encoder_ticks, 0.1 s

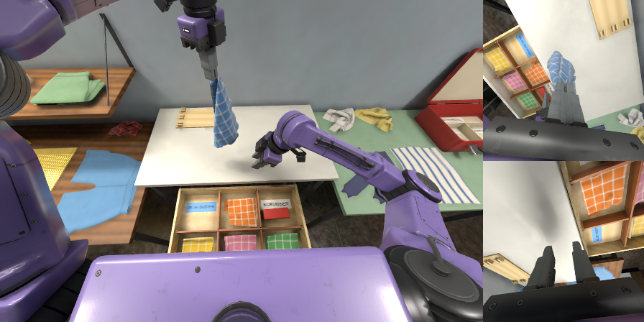R joints 56 46 123 126 -74 -101 19, 421 -65 259, 13 39 -91, -99 15 -8, 30. L joints 141 7 50 63 4 -114 -49, 540 66 510, 0 0 -100, 82 -57 0, 2. Torso joints 790. Base. Camera 119 -2 749, 53 -2 -85, -3 -100 0
2680,2574,3442,3481,1203,901,2267,30,3648,2128,2617,2761,2097,752,1494,2,790,0,0,2048

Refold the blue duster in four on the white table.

2633,2599,3482,3504,1146,990,2244,30,3664,2115,2586,2762,2120,767,1614,4,790,0,0,2048
